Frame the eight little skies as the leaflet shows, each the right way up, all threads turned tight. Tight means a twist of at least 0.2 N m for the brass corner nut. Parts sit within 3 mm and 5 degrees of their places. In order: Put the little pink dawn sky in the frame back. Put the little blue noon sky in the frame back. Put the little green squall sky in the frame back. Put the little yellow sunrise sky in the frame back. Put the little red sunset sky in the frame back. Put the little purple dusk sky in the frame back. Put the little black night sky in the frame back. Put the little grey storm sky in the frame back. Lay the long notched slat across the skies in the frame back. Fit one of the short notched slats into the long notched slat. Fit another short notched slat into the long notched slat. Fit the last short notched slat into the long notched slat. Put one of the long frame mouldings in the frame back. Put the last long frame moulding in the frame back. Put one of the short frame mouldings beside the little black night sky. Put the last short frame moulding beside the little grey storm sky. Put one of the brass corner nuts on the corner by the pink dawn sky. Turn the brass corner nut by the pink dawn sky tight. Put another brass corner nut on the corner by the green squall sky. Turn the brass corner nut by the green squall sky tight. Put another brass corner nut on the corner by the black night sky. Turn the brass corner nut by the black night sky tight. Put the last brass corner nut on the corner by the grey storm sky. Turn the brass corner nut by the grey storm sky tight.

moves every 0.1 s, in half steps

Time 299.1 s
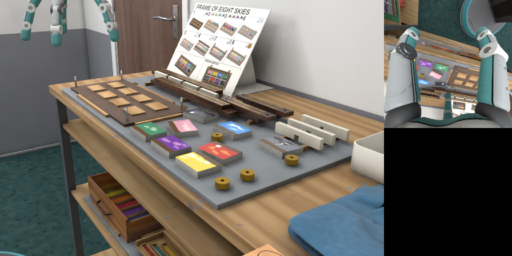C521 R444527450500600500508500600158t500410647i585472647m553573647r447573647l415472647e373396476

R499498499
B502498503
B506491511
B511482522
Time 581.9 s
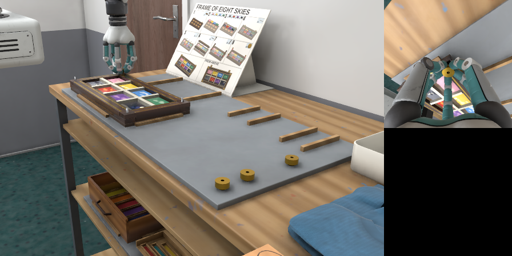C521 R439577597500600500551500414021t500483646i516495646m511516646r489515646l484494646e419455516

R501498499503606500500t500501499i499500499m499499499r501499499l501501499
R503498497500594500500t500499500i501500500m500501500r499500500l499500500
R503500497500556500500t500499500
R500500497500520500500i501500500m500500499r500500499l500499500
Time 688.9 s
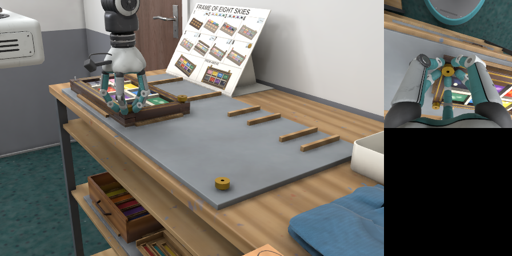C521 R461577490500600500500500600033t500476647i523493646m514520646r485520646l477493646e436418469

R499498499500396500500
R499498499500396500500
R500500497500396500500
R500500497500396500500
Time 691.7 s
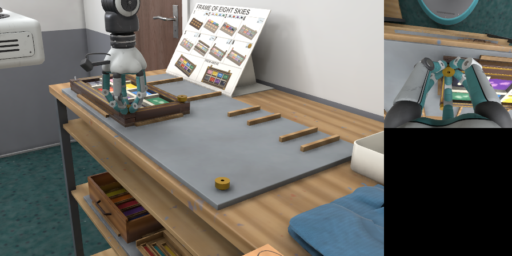C521 R461577490500600500535500594020t500483647i517495646m510516646r490515646l485495646e436418469

R499498501500604500500
R500498500500604500500
R500498500500606500500
R499498501501606499500
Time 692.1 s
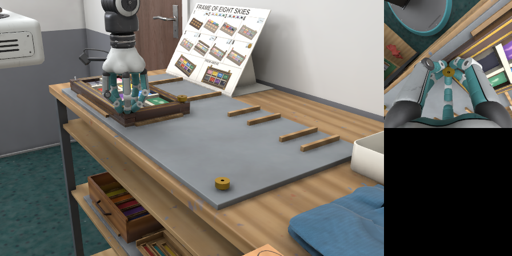C521 R460578490500600500591501542020t500483647i517495646m510516646r490515646l484495646e436418469

R500498500501604499500
R500498500501604499500
R501498501500606500500
R501498501500606500500
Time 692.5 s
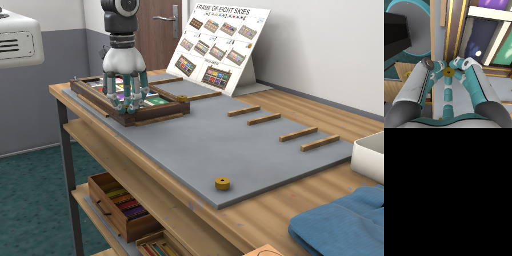C521 R460578490500600500594500466020t500483647i517494646m510516646r490515646l484495646e436418469

R503498500501604499500i475509482m486476483r513477483l523507484
R501498499501604499500
R501498499500606500500
R501498499500606500500
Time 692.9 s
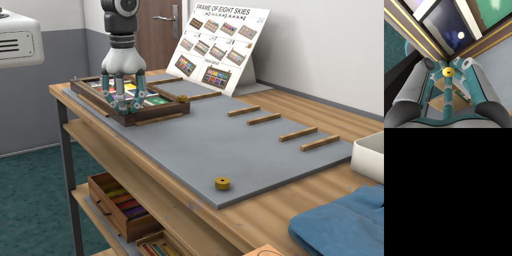C521 R460578490500600500543500410020t500483647i517494646m510516646r490515646l485495646e436418469

R501498499500604500500
R501498499500604500500t501518489i477509484m487478485r512479485l521507486
R501498499500606500500t500508496i489504494m494490494r505490494l510503495
R500498497500606500500t500499500i500500501m500499500r500499500l500499500
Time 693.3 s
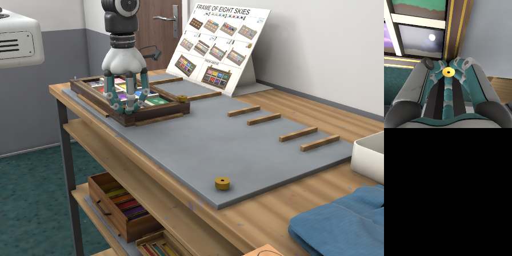C521 R460578491500600500467500405021t500482647i517494646m511516647r490516646l484495646e436418469

R501498496500584500500i501500500m500501500r499500500
R501498496500544500500m500501500r499500500l500499500
Rt500500499i501501499l500499499
Rt500499499i502501499m501502500r498500499l500499499
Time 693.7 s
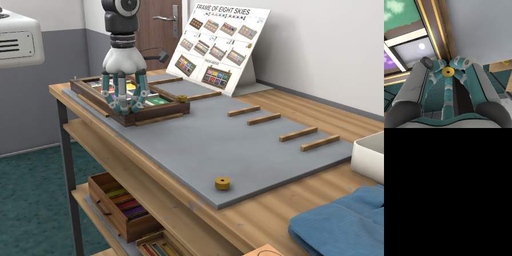C521 R461577490500600500442500419025t500480647i519493647m512517647r489518647l481495647e436418469

Rt500494499i506499499m503504500r496503499l496497499
Rt500494499i506499500r495504499l495497499
R499498499500480500500t500496500i504499501m502502500r496503500l495497500
R499498499500440500500i501500501r499501501l497499501
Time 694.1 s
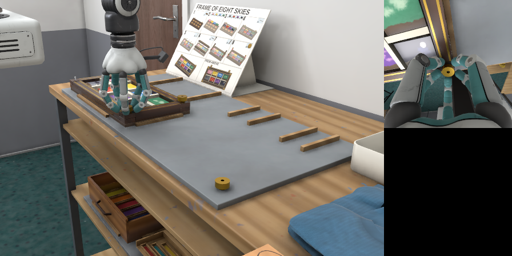C521 R460577491500600500452500413035t500475646i524492647m514520647r485521646l477492646e436418469

R500498497500408500500r500499501l499500501
R500500497501398499500r501499500
R500500497501396499500i499500500
R498498496500396500500
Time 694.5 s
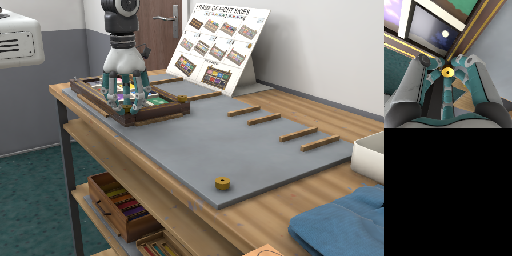C521 R461578491500600500525500403034t500475647i524492647m514520647r485520646l476492647e436418469

R498498496500396500500
R500498497500396500500
R499498499500396500500
R499498499500396500500
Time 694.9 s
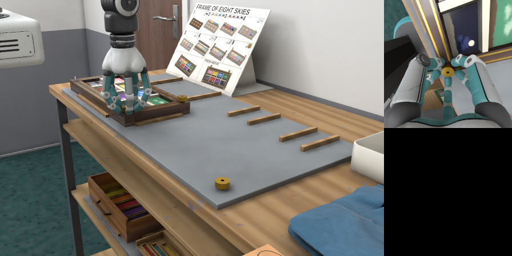C521 R460577491500600500586500449034t500475647i523492647m514520647r486520646l476492647e436418469

R500498497500396500500
R500498497500396500500
R500500497500396500500
R500500497500396500500
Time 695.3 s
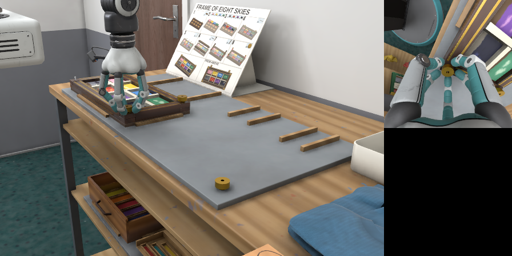C521 R461578490500600500597500524034t500475647i523492647m514520647r486520646l476492647e436418469

R500498497500396500500
R500498497500396500500
R500498497500396500500
R500498497500396500500
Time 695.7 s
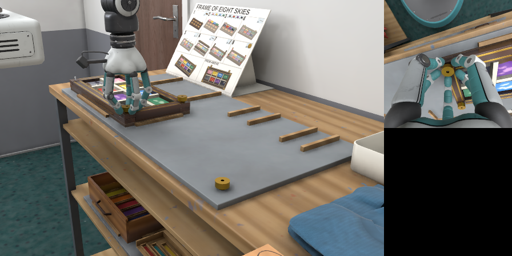C521 R461577490500600500552500585034t500475647i523492647m514520647r486520646l476492647e436418469

R499498499500394500500
R499498499500394500500
R500498497500396500500
R500500497500396500500
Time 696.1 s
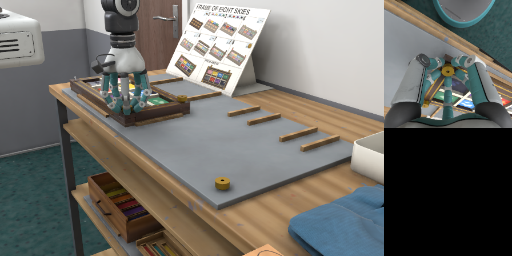C521 R461577491500600500477500597034t500475647i523492647m514520647r486520646l476492647e436418469

R500500497500396500500
R500498497500396500500
R498498496500396500500
R498498496500396500500
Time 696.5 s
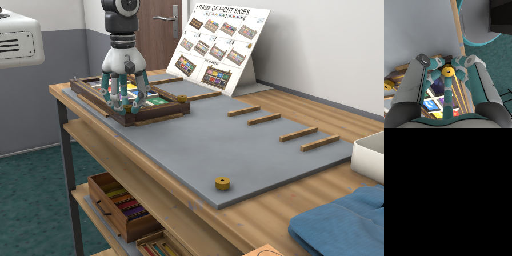C521 R461578490500600500415500553034t500475647i523492647m514520647r486520646l476492647e436418469

R499498499500396500500
R499498499500396500500t500501500i499501500m499499500l501500500
R500498497500396500500t500505500i495502500m497496500r502497500l504501500
R500498497500396500500t500505500l505502500
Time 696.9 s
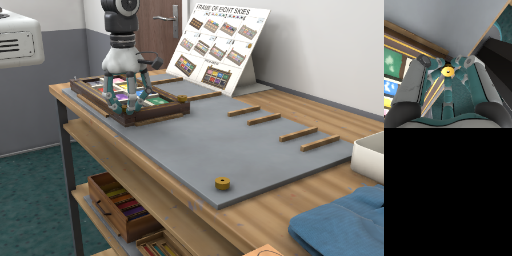C521 R460577490500600499402500478030t500477647i521493647m513518647r486519646l478493647e436418470

R500498497503418500500t500505500i495502500m497495500r503496500l505502500
R500500497503460500500t500505500i494502500m497495500r503496500l505502500
R500500497500490500500t500503500i499500499m500499499r503496500l505502500
Rt500500499r503496500l503501500
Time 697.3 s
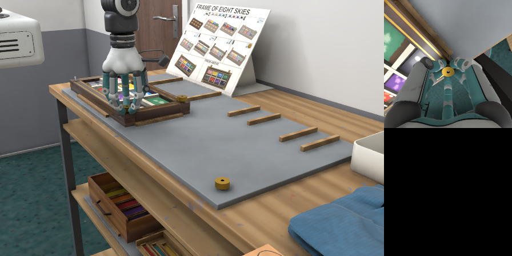C521 R461577490500600500412500452024t500481648i519495647m511517647r489516647l482494648e436418469

Rt500508496i489503494m494489494r506492495l510503494
Rt500515492i478506488m487481488r511485489l519506488
R500498497500522500500t500518490i475508485m485478485r513482485l522508485
R500498497500562500500t500514492i479506488m489482488r510486489l517507489
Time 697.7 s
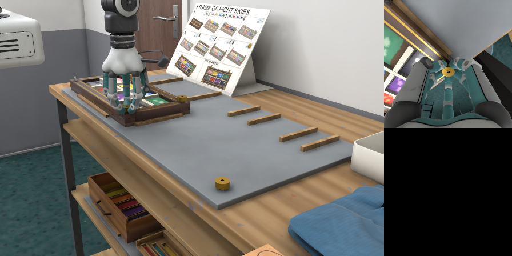C521 R460578491500600500407500464020t500482646i517494647m510515646r491515646l484495646e436418470

R500498497500588500500t500515492i479507487m488482488r510484489l518506488
R500498497500598500500t500514493i480507489m488483489r508485490l517505490
R500498497501598499500i481508489r507484490l517503490
R498496496501598499500i481509489
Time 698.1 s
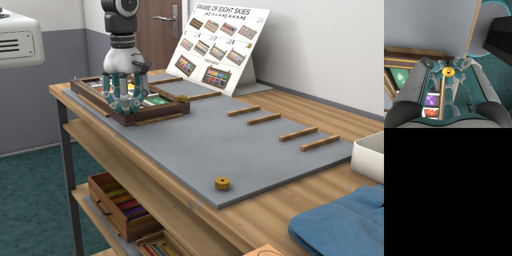C521 R461578491501600500406501534021t500482647i517494647m511515647r491515646l484496646e436418470

R498498496500580500500
R500498497501548501500
R499498499501524501500t500515492i480510487m487483488r508483489l519503489
R499498499500518500500t500517490i477511485m485481486r509481487l521504487
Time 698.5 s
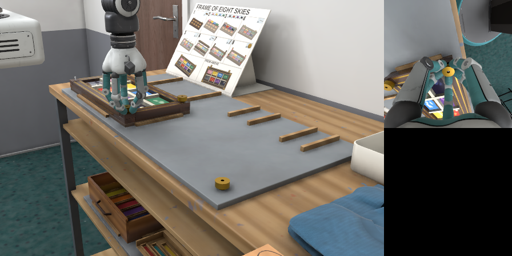C521 R461578490500600500422500563020t500482647i517494647m511515647r491515646l484495646e436418469

R500498497500516500500t500519489i475511483m484479484r510479485l523505485
R499498499500516500500t500519488i474511481m484478482r511478484l524506483
R499498499501516499500i474511482
R500496497501516499500l524507484
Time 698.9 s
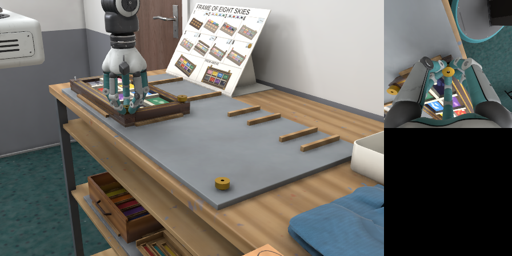C521 R461578490500600500430500572020t500482646i517495647m510515646r490514646l484494646e436418470

R500496497500516500500
R499496499500516500500
R499496499503516500500
R499496499503516500500m486477483
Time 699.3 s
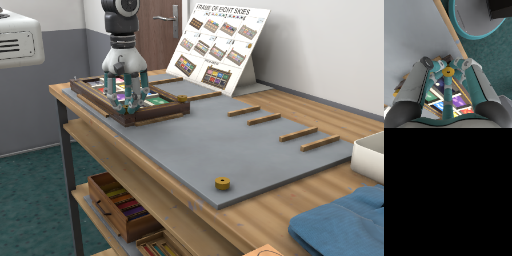C521 R461578490500600500439500579020t500482646i517495647m509515646r490514646l484494646e436418469

R499496499500516500500
R499496499500516500500
R499496499500516500500
R500496497500516500500
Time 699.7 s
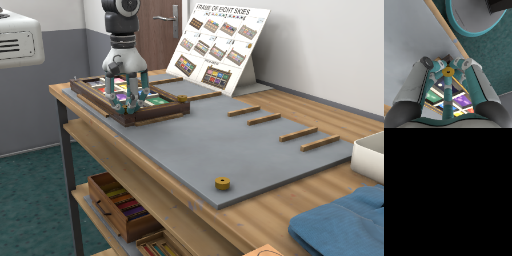C521 R461578490500600500448500586020t500482646i517495647m510515646r490514646l484494646e436418470

R499496499501516499500
R499496499501516499500
R499496499500524500500
R499496499500536500500t501519489i474510482m487476483l523509484
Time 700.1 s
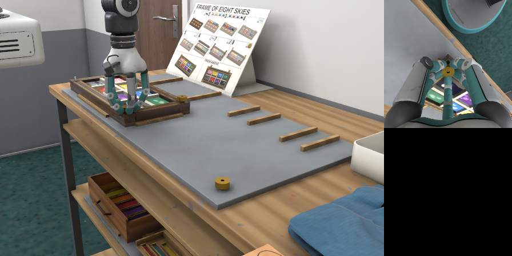C521 R461578490500600500462500593020t500482646i517495647m510515646r490514646l484494646e436418470

R499496499500536500500
R499496499501528499500
R499496499501520499500
R499496499501516501500
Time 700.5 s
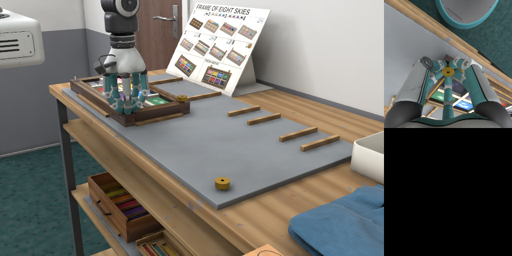C521 R461578490500600500481500598020t500482646i517494647m511515646r490514646l484495646e436418470

R499496499501516501500t501519488l524507483
R499496499501516499500
R499496499501524499500
R499496499500536500500
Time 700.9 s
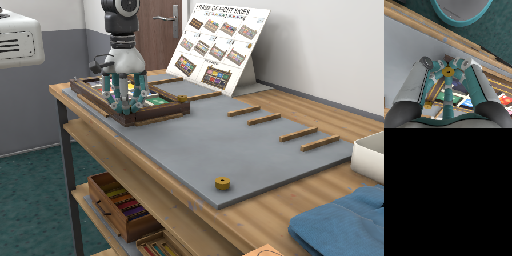C521 R461578490500600500496500600020t500482646i517493647m511514646r491515646l484495646e436418469

R499496499500538500500t501520489i474512482m486478484l524506484
R499496499500528500500t501520489i475514482r509477485l525504484
R499496499500520500500
R499496499501516499500t501519488i476517482m483480484r507475484l526501483
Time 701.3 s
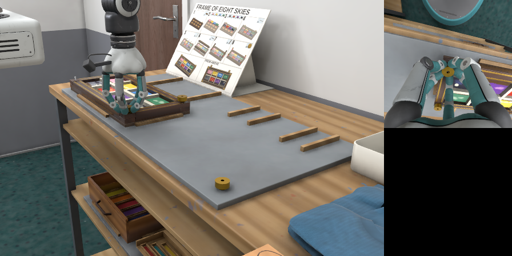C521 R461578490500600500516500599020t500482646i515491646m513512646r493516646l483497646e436418470

R499496499501516499500
R500498497500494500500t501519488i477519482m482482484r506474484l527499483
hold
Rt501519488i478520481m481482484r505473483l527498483
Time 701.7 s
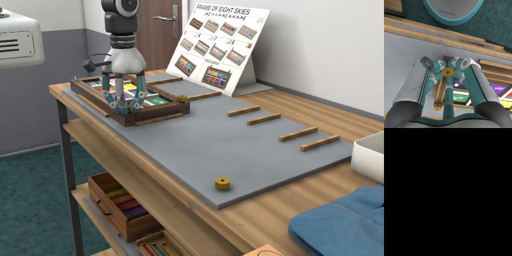C521 R460578490500600499514501599019t500482646i515492646m512513646r492516646l483497646e436418470

R500498497500502500500t501519489i478520482l528498483
hold
Rt501510495i487508492m490491493r505487493l515500493
Rt500500499i499500500m500499500r501500500l500501500
Rt500499500i501500500m501500500r500501500l499500500
Rm500501500r499500500
Rt500500499i501501499m500501499r499500499l500499499
Rt500499499r499500499l500499499
Rt500496499i504500499m502504499r496503499l496497499
Rt500496500i505500500r496503500
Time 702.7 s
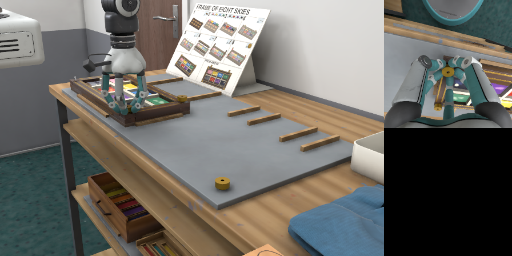C521 R460578490500600499514501599026t500479646i518491646m514515646r491519645l480496646e436418470

Rt500498500l497498500
Rt500499501r498500501l498499501
Ri502501501m500502501r498499501l499499501
Ri501501500l500498501
R500496497i501502500
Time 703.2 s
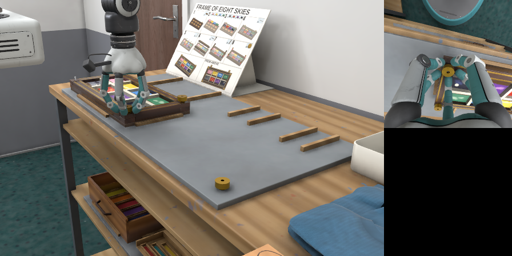C521 R461578490500600499514501599033t500476647i523491647m515519647r486520646l477493647e436418470

R500490497m499501500r499500500l500499500
R499488499m499500500
R499488499
R498490496
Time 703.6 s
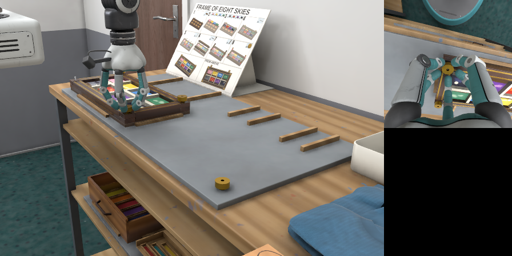C521 R461576491500600499514501599033t500476647i523493647m515520647r486520646l477493647e435417468

hold
hold
hold
R500488497t500499500i501500500m500501500r499500500l499500500
R501476496
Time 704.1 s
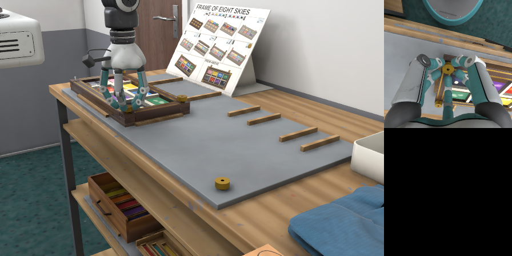C521 R460574490500600499514501599033t500476647i523493647m514520647r486520646l477493647e434416467

R508472485500504500500
R516476471500508500500
R536486443500514500500
R553494418500520500500
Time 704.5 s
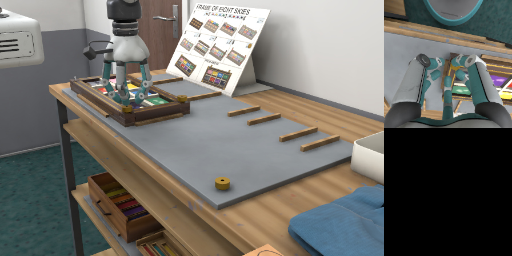C521 R464570484500600499520501598034t500475647i524493647m515520647r485520646l476493647e432413461

R565498399500520500500
R570500391500514500500
R570500388500508500500
R571500386
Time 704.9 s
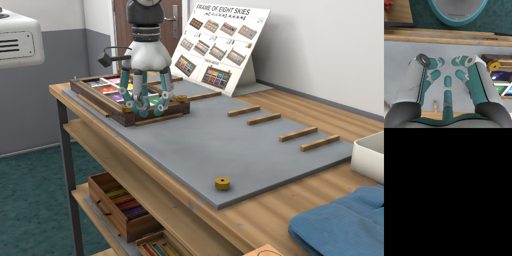C521 R479570462499600501531500595034t500475647i524493647m515520647r485520646l476493647e440414450

R573500388499498499500
R573500388499494499500
R572498389499492499500
R570500388499492499500
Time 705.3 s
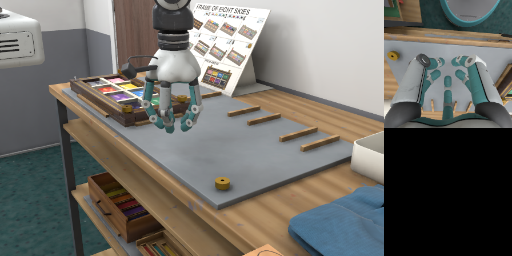C521 R495570438499600501528499596034t500475647i524493647m515520647r485520646l476493647e447418437

R570508388499494499500
R572518389499496499500
R565534402
R553546418499502499500
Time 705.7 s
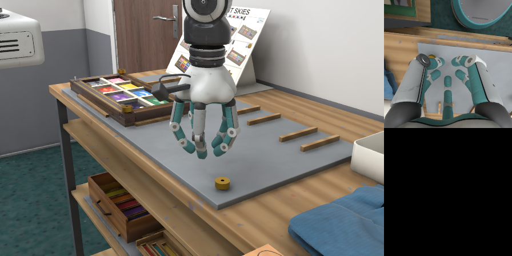C521 R509574415499600501525499597034t500475647i524493647m514520647r485520646l476493647e456425426

R534538448
R516524474
R504510493
hold
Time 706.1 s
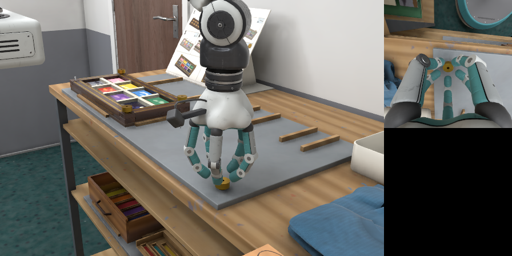C521 R514580407500600501526499597034t500475647i524493647m514520647r485520646l476493647e461432421

R499498501
hold
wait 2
R496498502
hold
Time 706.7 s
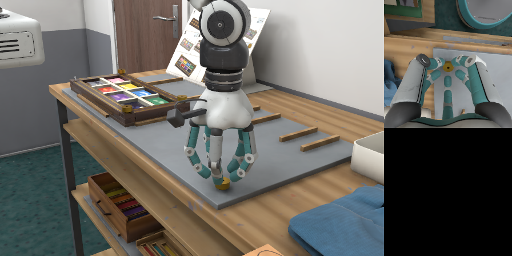C521 R514580407500600500526500597034t500475647i524493647m514520647r485520646l476493647e461432421

hold
hold
R499500501
R502502504
R504504504
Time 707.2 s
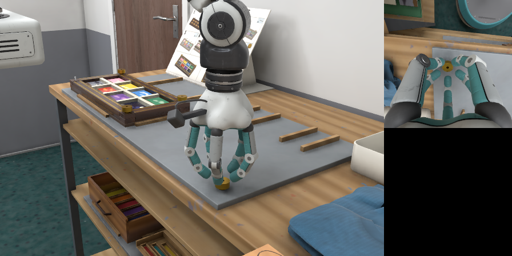C521 R515581408500600500526500597034t500475647i524493647m514520647r485520646l476493647e462432421

R504506504
R501508501
R499510501
R497510500
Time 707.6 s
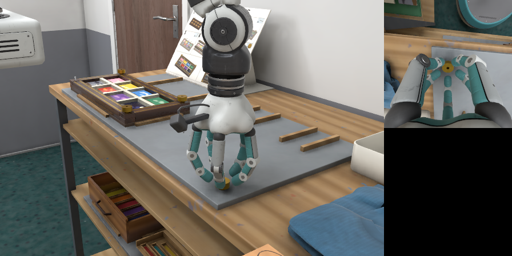C521 R515583408500600500526500597034t500475647i524493647m514520647r485520646l476493647e463433421

R497510500
R499510499
R499510499
R497506500
